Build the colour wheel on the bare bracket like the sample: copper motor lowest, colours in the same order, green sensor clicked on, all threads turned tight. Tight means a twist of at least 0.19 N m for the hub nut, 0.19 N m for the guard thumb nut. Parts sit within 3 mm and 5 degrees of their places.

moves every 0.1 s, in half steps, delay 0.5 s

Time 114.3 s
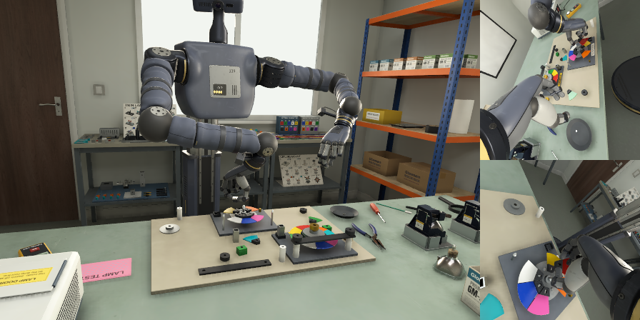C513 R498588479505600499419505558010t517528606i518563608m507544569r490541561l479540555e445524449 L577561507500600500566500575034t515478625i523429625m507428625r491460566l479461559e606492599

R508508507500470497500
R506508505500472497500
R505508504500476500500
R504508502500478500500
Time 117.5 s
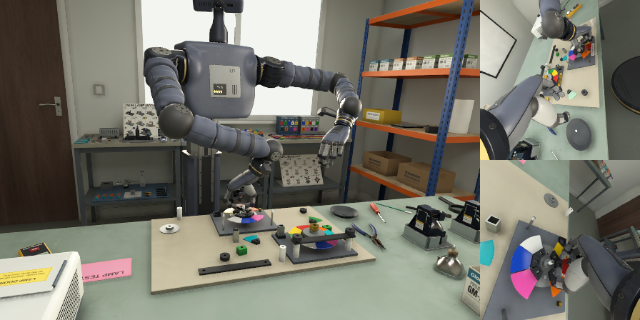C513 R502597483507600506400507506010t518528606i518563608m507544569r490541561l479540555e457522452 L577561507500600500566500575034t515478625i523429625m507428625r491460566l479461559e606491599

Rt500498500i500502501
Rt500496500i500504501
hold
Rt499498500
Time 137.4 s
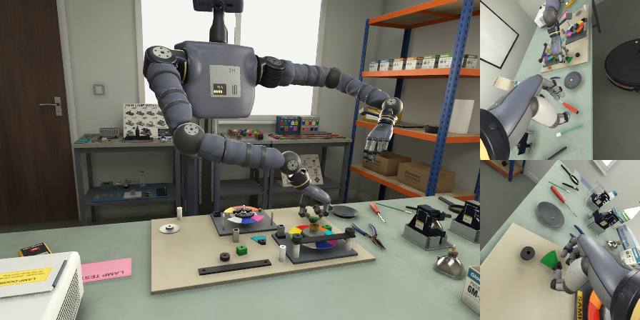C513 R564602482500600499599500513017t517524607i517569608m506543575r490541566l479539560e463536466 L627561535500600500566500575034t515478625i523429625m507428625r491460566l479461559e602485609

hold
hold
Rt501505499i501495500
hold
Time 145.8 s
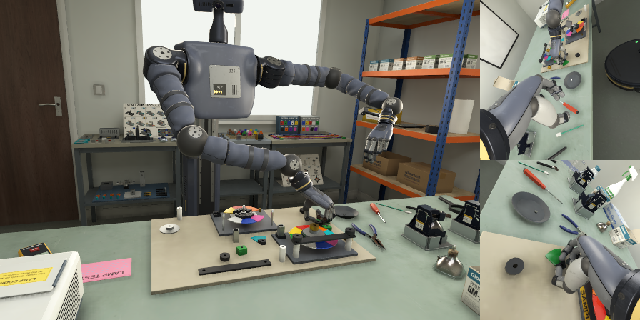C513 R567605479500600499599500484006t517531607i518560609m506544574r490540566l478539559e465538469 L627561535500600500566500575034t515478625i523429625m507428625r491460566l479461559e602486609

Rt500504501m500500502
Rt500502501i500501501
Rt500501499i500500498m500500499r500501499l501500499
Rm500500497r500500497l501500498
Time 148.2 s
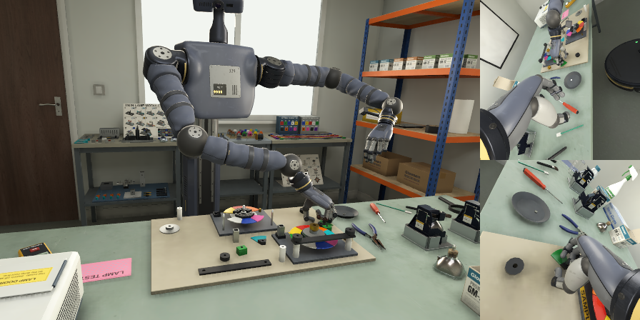C513 R567605479500600499599500484014t517527607i517568608m507544573r490540565l478539559e465538469 L627561535500600500566500575034t515478625i523429625m507428625r491460566l479461559e602486609

R501482502
R500494500
hold
hold
hold
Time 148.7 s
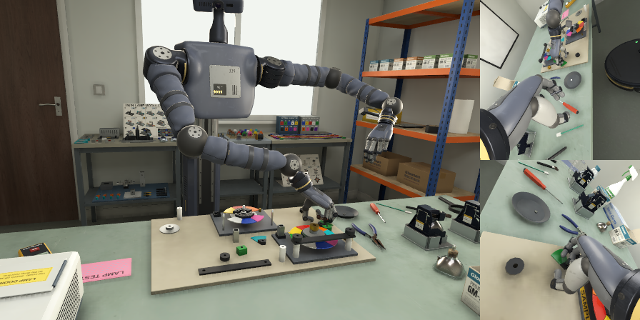C513 R567604479500600499599500484017t517525606i517569608m507543574r490540566l478539560e465538469 L627561535500600500566500575034t515478625i523429625m507428625r491460566l479461559e602486609

R503500490501514502500e507496502
R507500482501530502500e516490501
R510498483500534500500e516494505
R508500484499530498500
R504500489500518500500
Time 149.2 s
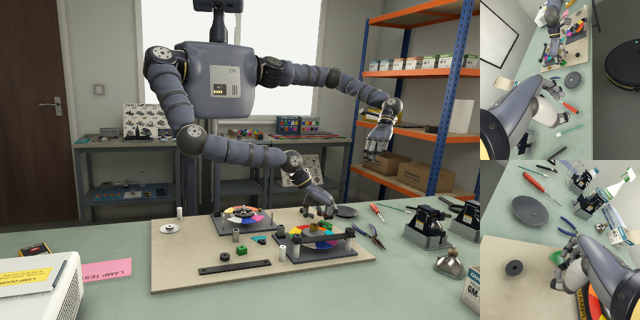C513 R567602479500600499599500484017t517525606i517569608m507543574r490540566l478539560e465538469 L627561535500600500566500575034t515478625i523429625m507428625r491460566l479461559e602486609

R500500497500508500500
R500498500
hold
hold
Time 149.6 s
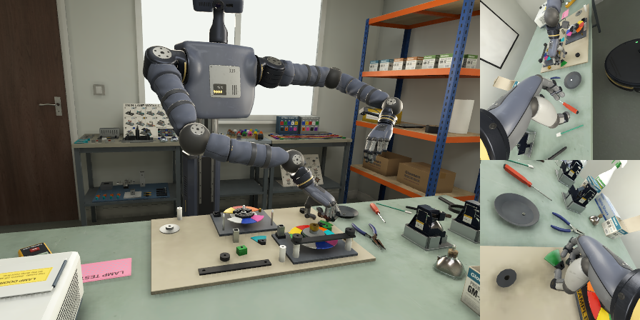C513 R568602476500600500594500465017t517525606i517569608m507543574r490540566l478539560e468537470 L627561535500600500566500575034t515478625i523429625m507428625r491460566l479461559e602486609

hold
R500508500
R499516498499500498500
R499516498
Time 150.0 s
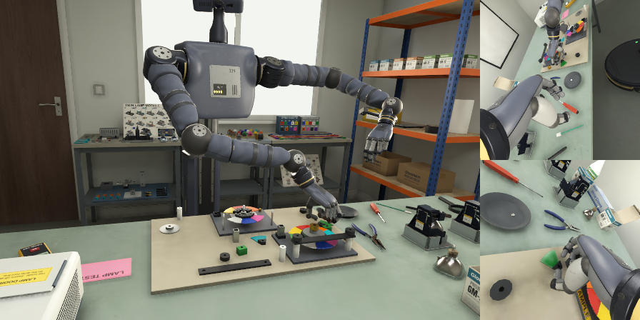C513 R569602475500600500591500459017t517525606i517569608m507543574r490540566l478539560e468537471 L627561535500600500566500575034t515478625i523429625m507428625r491460566l479461559e602486609

R499510498
hold
hold
Rr499500501
hold
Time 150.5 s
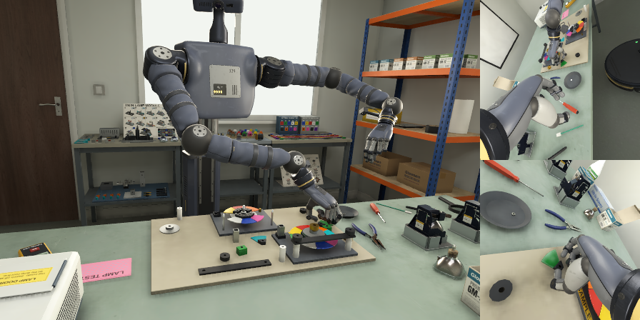C513 R569605475500600499591499459017t517525606i517569608m507543574r490540566l478539560e468538472 L627561535500600500566500575034t515478625i523429625m507428625r491460566l479461559e602486609

hold
R499502498
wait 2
L500500500
Rt500504500i500496500r501500500
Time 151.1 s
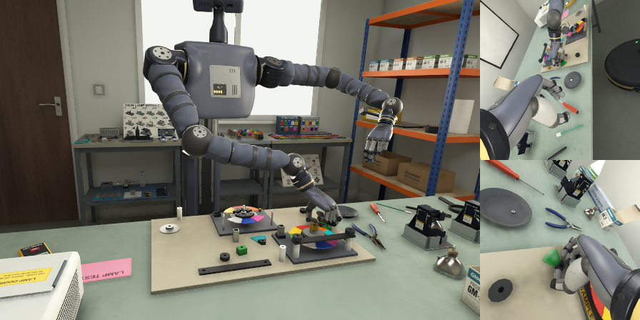C513 R569605475501600499591499459017t517525606i517569608m507543574r490540566l478539560e468538472 L627561535500600500566500575034t515478625i523429625m507428625r491460566l479461559e602486609

Rt500505500i500495500
hold
R498502497i500495500
Rt500497500i500498500
Rt500499499i500498499m500500499r500500499l501500499
Rm500500498r500500497l501500498
Rt500502499i500498499m500500497l501500497
Rm500500497r500500497
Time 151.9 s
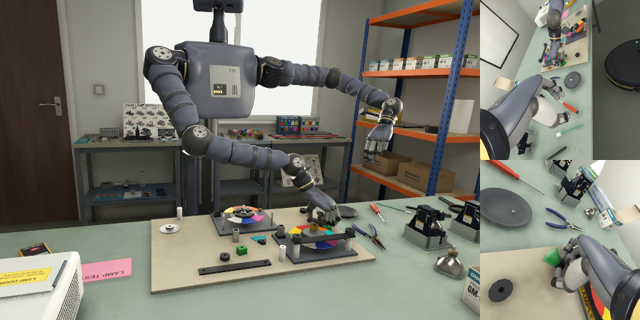C513 R569605475501600499591499459010t517529606i517565608m507543574r490540566l478539560e468538472 L627561535500600500566500575034t515478625i523429625m507428625r491460566l479461559e602486609

Rm500500497r500501498l500501498
Rt500501500i500499500r500501498
Ri500499500l500501499
Rt500501500
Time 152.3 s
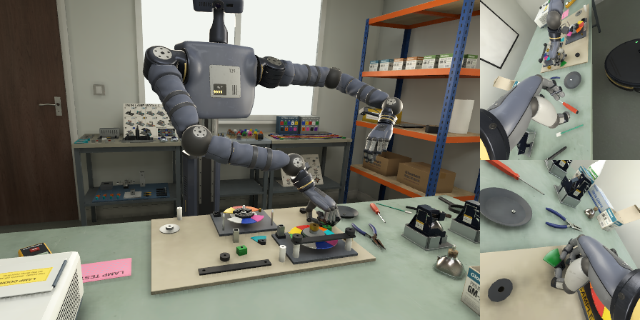C513 R569605475501600499591499459011t517527606i518563607m507543573r490540565l479539559e468538472 L627561535500600500566500575034t515478625i523429625m507428625r491460566l479461559e602486609

Ri500499500
Rt500501500i500499500
hold
Ri500499500
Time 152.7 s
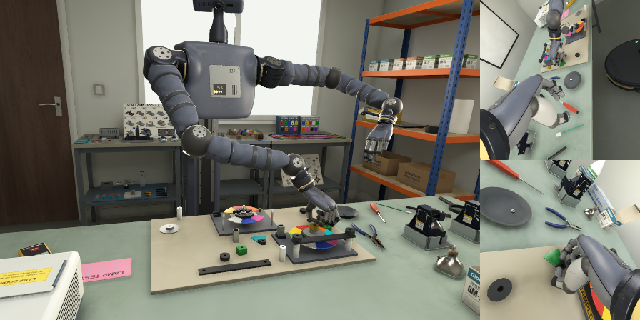C513 R569605474501600499591499459009t517529605i518562607m507544569r490541562l479540556e468538472 L627561535500600500566500575034t515478625i523429625m507428625r491460566l479461559e602486609

Rt500501500i500499500
hold
Rt501501500i500499500
Rt501501500i500498500
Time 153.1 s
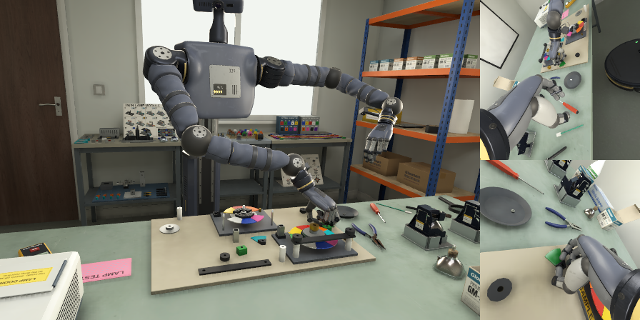C513 R569605474501600499591499459007t517530605i518560607m507543569r490541561l479540556e468539472 L627561535500600500566500575034t515478625i523429625m507428625r491460566l479461559e602486609

hold
Rt500501500
Rt500502500i500499500
Ri500499500
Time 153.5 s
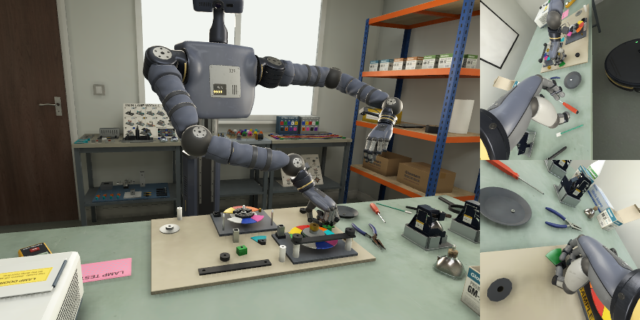C513 R569605474501600499591499459005t517531605i518560607m507543569r490541561l479540556e468539472 L627561535500600500566500575034t515478625i523429625m507428625r491460566l479461559e602486609

Ri500498500
Rt500501500
hold
Rt500498500i500502500m500500501r500500501l500500501
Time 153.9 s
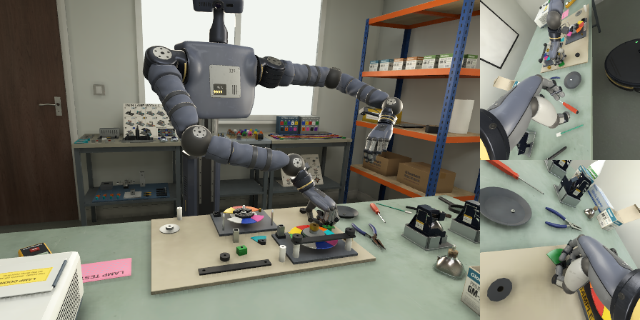C513 R569605474501600499591499459004t518532605i518558607m507543569r490541561l479540556e468539472 L627561535500600500566500575034t515478625i523429625m507428625r491460566l479461559e602486609

Rt499494501i499508500m500500502r500500502l500500502
Rt499491501i498512500m499501504r500499503
Rt499492501r500499503l500500502
Ri499506500m500500502r500500503
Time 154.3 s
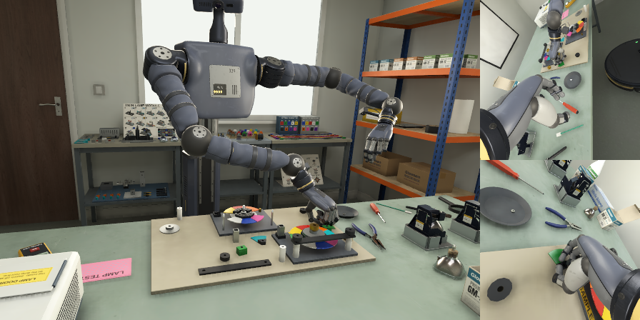C513 R569605474501600499591499459001t518534606i519557607m507543569r490541561l479540556e468539472 L627561535500600500566500575034t515478625i523429625m507428625r491460566l479461559e602486609

Rm500500502r499500503l500500501
hold
R502498499m500500501r499501503l500499501
R502486499r500502503
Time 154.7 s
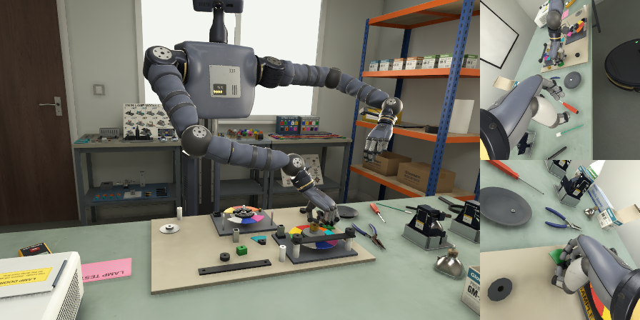C513 R568605474501600499591499459012t517527606i517566607m506544572r490540563l479540557e468539472 L627561535500600500566500575034t515478625i523429625m507428625r491460566l479461559e602486609

R502474499r500502503
R500478500r500501500
Rr500500499
hold
hold
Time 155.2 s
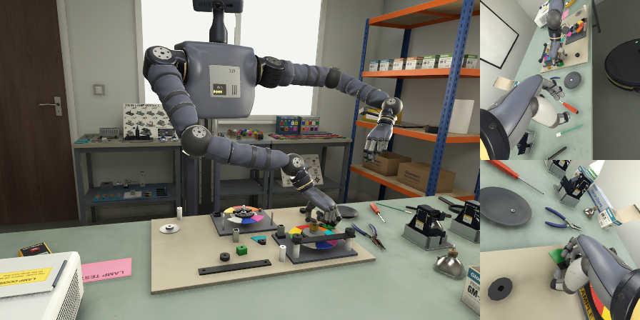C513 R568605474501600499591499459017t517524607i517569607m506544574r490539566l478540559e468539472 L627561535500600500566500575034t515478625i523429625m507428625r491460566l479461559e602486609

Rr500500499
hold
R501498502
hold
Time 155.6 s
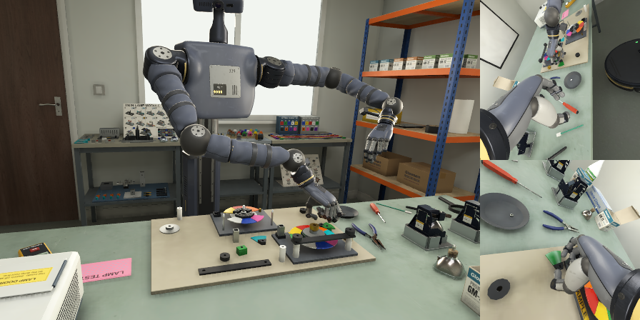C513 R568602474501600499591499459017t517524607i517569607m506544574r490541567l478539559e468538470 L627561535500600500566500575034t515478625i523429625m507428625r491460566l479461559e602486609

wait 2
R499500498498486501500
R499500496497468502500
R498502494494450502500e499468468
R496502495494436502500
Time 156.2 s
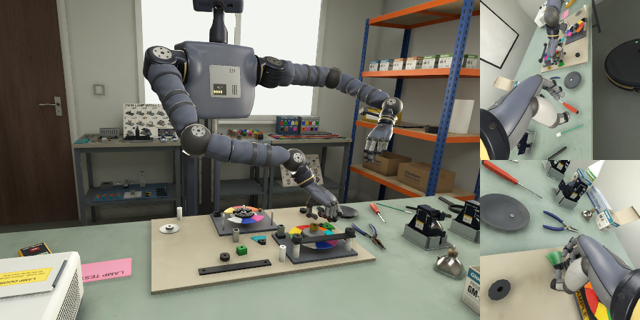C513 R569601474501600499591499459017t517524607i517569607m506544574r490540566l478539559e468538470 L627561535500600500566500575034t515478625i523429625m507428625r491460566l479461559e602486609

R495502494494430502500
R498500494493434500500t500504500i500497501
R500498493494448499500t500503499i500498499m500500499r500500499l501500500
R499498496498464497500t500503500i500497500m500500501r501500500
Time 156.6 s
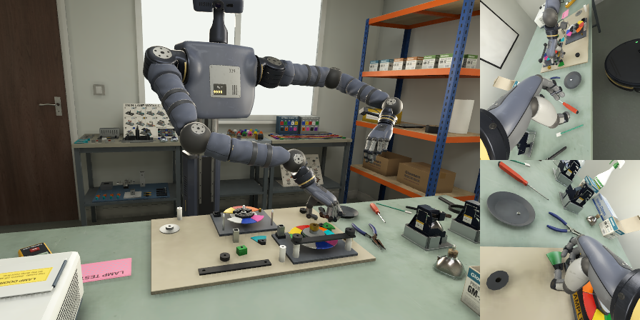C513 R569602474500600497597500474017t517524607i517569607m506544574r490540566l478539559e468536468 L627561535500600500566500575034t515478625i523429625m507428625r491460566l479461559e602486609

R499500498499480498500t500501499m500499500r500500499
Ri500498500m500500498r500500498l500500498
Rt500499500i500499500m500500499r499500500l500500501
Rt500501500i500498499m500500499r500500499l500500499
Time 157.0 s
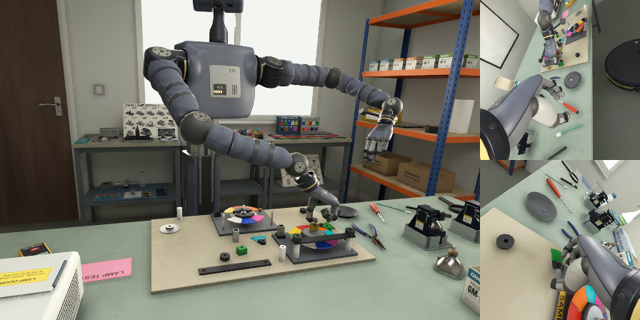C513 R568602472502600492597501526014t517526607i517568608m506544574r490540566l478539559e470527462 L627561535500600500566500575034t515478625i523429625m507428625r491460566l479461559e602485609

Rt501500500i500500501m500500502r500500501l500500501
hold
R497502500i500501500r500500501
hold
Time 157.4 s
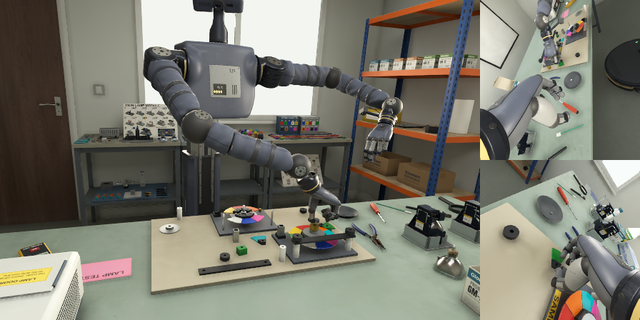C513 R568602472503600491594500535012t517528606i517566607m506543573r490540565l479539558e470527462 L627561535500600500566500575034t515478625i523429625m507428625r491460566l479461559e602485609

Rt500500501
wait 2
R500508500
R500518500
R500518500
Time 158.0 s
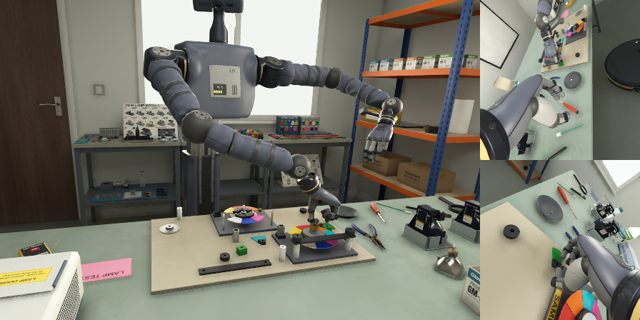C513 R568602472503600491594500534012t518528606i518566607m506543574r490540566l478539559e470527462 L627561535500600500566500575034t515478625i523429625m507428625r491460566l479461559e602486609

R500510500
R500504500
hold
hold
Rt500505500i500496501
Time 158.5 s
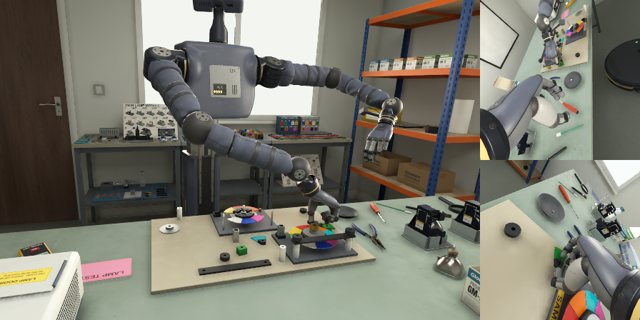C513 R568605472503600491594500534012t518527607i518566607m506543574r490540566l478539559e471528464 L627561535500600500566500575034t515478625i523429625m507428625r491460566l479461559e602486609

hold
Ri501495500
Rt500501500i501495500
Rt500497499i501495500
Ri500498500
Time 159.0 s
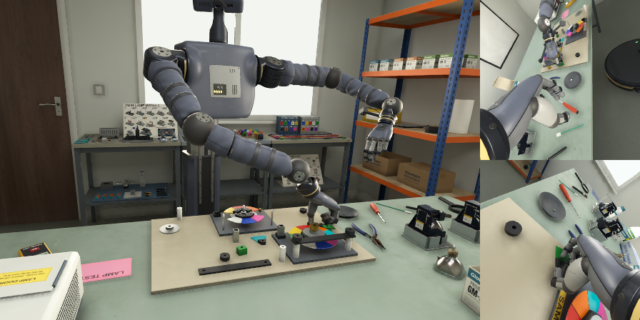C513 R568605472503600491594500534012t518527607i518566607m506543574r490540566l478539559e471529464 L627561535500600500566500575034t515478625i523429625m507428625r491460566l479461559e602486609

Rt500501499i500499499m500500499r500500499
Rm500500497r500500497l501500498
Rt500504499i500498499
Rm500500497r500500497l501500497
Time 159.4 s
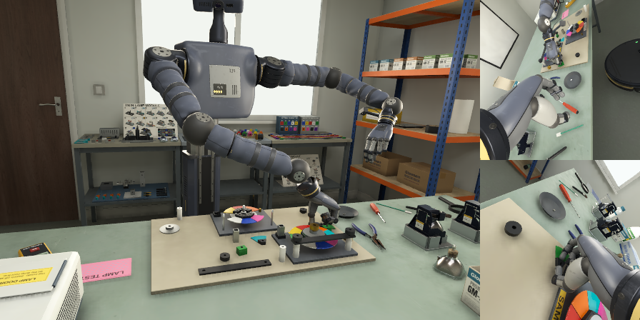C513 R568605472503600491594500534005t518532607i518561608m506543574r490540566l478539559e471529464 L627561535500600500566500575034t515478625i523429625m507428625r491460566l479461559e602486609

Ri500497499m500500497r500500497
Rm500500497l500501498
Rm500500497r500501498
Rl500501499
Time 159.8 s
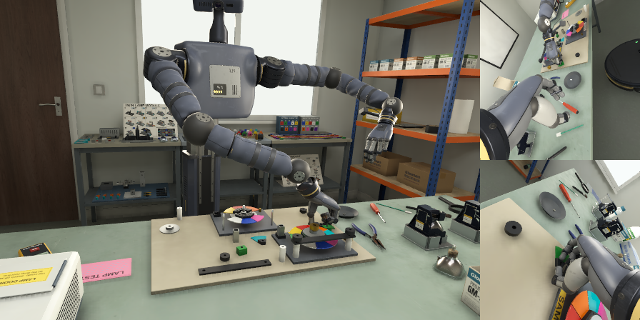C513 R568605472503600491594500534005t518531606i518560607m506544573r490540564l479539558e471529464 L627561535500600500566500575034t515478625i523429625m507428625r491460566l479461559e602486609

hold
hold
hold
hold
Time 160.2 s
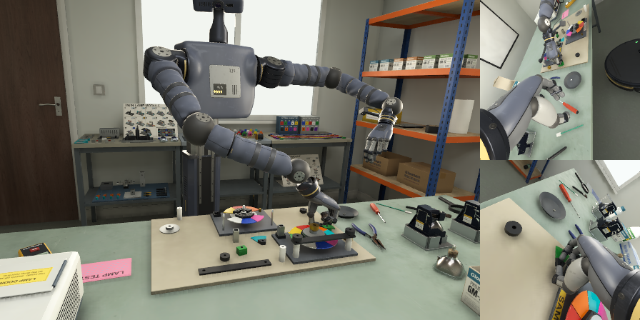C513 R568605472503600491594500534004t518532606i518560607m506544568r490541561l479540555e471529464 L627561535500600500566500575034t515478625i523429625m507428625r491460566l479461559e602486609

R502500499
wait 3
R498474501502494499500
R494448499500486500500
R473424490500466500500
R446416488500446500500
R415434479500432500500e443472450
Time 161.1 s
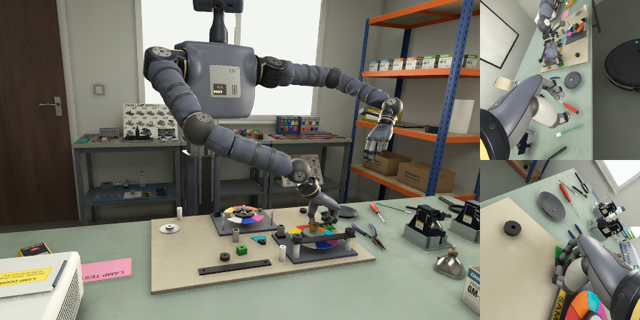C513 R568605472503600491594500534004t518532606i518560607m506544568r490541561l479540555e471529464 L627561535500600500566500575034t515478625i523429625m507428625r491460566l479461559e602486609

R388464473501426502500e433482457
R375486469501424502500e431492467
R373496470501422502500e439496475
R373500470501420502500e450492480
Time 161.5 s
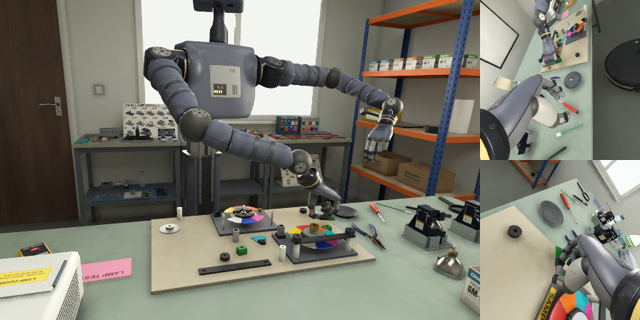C513 R564593471505600492586500551004t518532606i518560608m506544568r490541561l479540555e465523456 L628561535500600500566500575034t515478625i523429625m507428625r491460566l479461559e602486609

R373502470501418502500e454488482
R373502470501418502500e458484484
R373502470501418502500e458482484
R373500470501420502500e455480483
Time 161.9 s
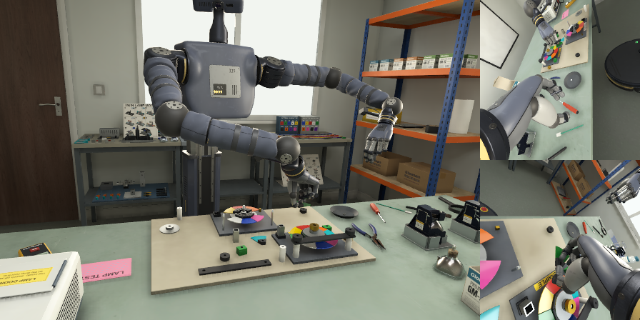C513 R544586466508600494553501585004t518532606i518560608m506544568r490541561l479540555e454520450 L627561535500600500566500575034t515478625i523429625m507428625r491460566l479461559e602486609

R373502470500422503500e449480485
R373506470500424503500e444480489
R377518469500428503500e447482492
R398544473500432503500
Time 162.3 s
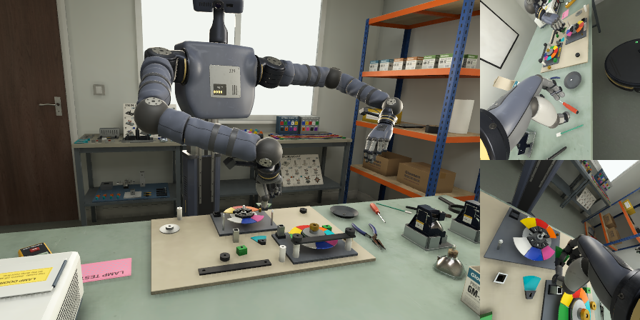C513 R517586460510599500496501600004t518532606i518560608m506544568r490541561l479540555e442518445 L627561535500600500566500575034t515478625i523429625m507428625r491460566l479461559e602485609

R424568482501438502500
R456568491501456502500
R484554495500476503500
R497530500
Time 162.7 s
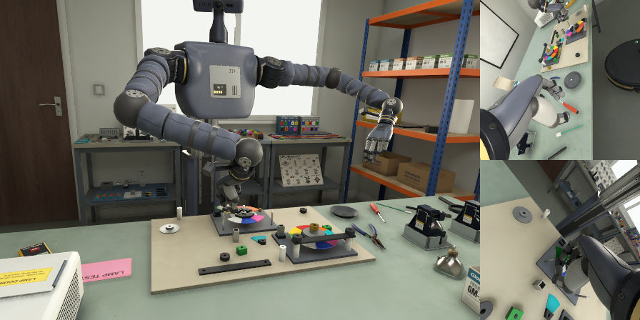C513 R490586454509599505442501581004t518532606i518560608m506544568r490541561l479540555e431513442 L627561535500600500566500575034t515478625i523429625m507428625r491460566l479461559e602486609

hold
R498500501
hold
R498502501
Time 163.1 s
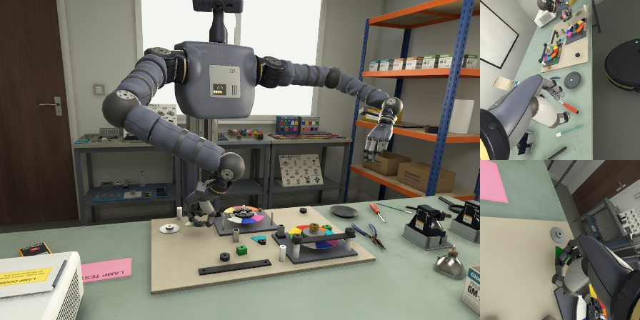C513 R473598449506599509413501549004t518532606i518560608m506544568r490541561l479540555e426515443 L627561535500600500566500575034t515478625i523429625m507428625r491460566l479461559e602486609

R500510500498500501500
R500518500497500502500
R500516500
R500510500t499501500
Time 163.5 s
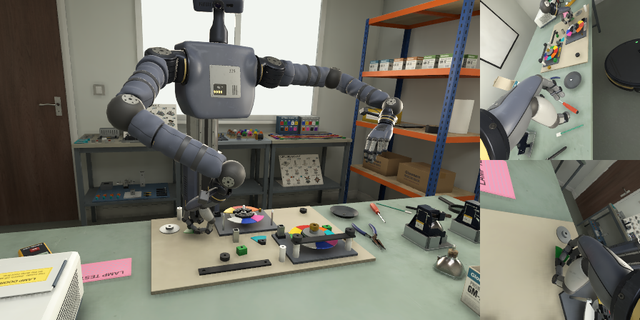C513 R473602450504600509411500546004t518532606i518560608m506544568r490541561l479540555e427517444 L627561535500600500566500575034t515478625i523429625m507428625r491460566l479461559e602486609

Rt499500500i500499500
Rt500499500i500501500
Rt501497500i500502500
Rt501496500i500504500
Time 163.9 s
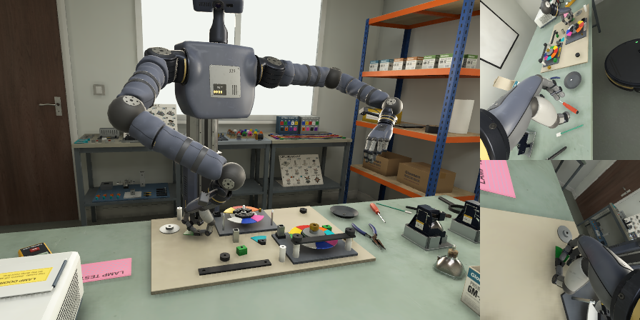C513 R473604449503600508411500546004t518532606i518560608m506544568r490541561l479540555e428518444 L627561535500600500566500575034t515478625i523429625m507428625r491460566l479461559e602486609

Rt500496500
Rt499498500i499504500m500500503r500500502l500500502
Rm500500504
Rm500500505
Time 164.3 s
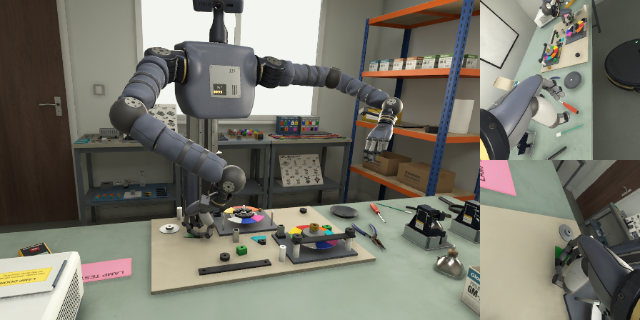C513 R473605450503600507411500546005t517532606i518560608m506544568r490541561l479540555e429519444 L627561535500600500566500575034t515478625i523429625m507428625r491460566l479461559e602486609

Rm500500504r500500502l500500502
Rr500500502
hold
Rr500500502
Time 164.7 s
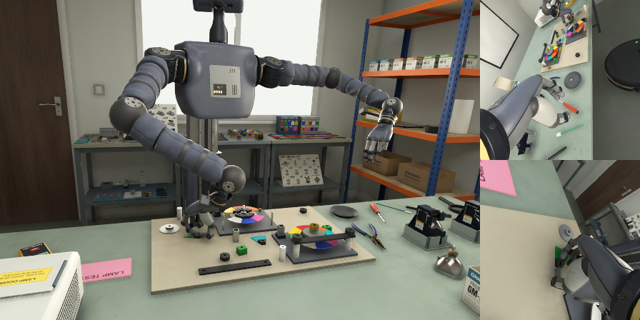C513 R473605449503600507411500546011t517527606i518565608m506543569r490541561l479540556e429519444 L627561535500600500566500575034t515478625i523429625m507428625r491460566l479461559e602486609

R500500500500502500500l500499501
R500492500498512501500
R500486500498526501500
R498488501497550502500l501500501
R500494503497572502500l501500501e464500502
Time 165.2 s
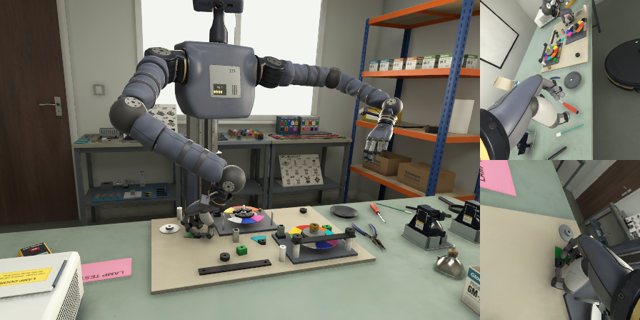C513 R473605449503600507411500546012t517528606i517566608m506543574r490541564l478540558e429518444 L627561535500600500566500575034t515478625i523429625m507428625r491460566l479461559e602486609

R498496501497584502500
R498496501498588504500
R500498503498586504500
R500498503498578504500t500496500i500504500e450498510
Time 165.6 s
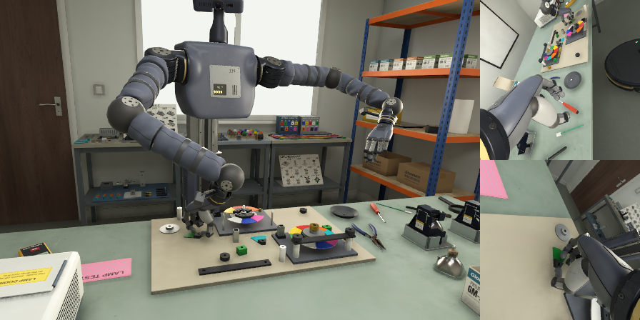C513 R473603449504600505423500563012t517528606i517566608m506543574r490541566l478539559e426518444 L627561535500600500566500575034t515478625i523429625m507428625r491460566l479461559e602486609

R498498501500560503500t499494500i499506499
R500500500500540503500t500495500
R500502500501520502500i500503500
R500500500500506500500
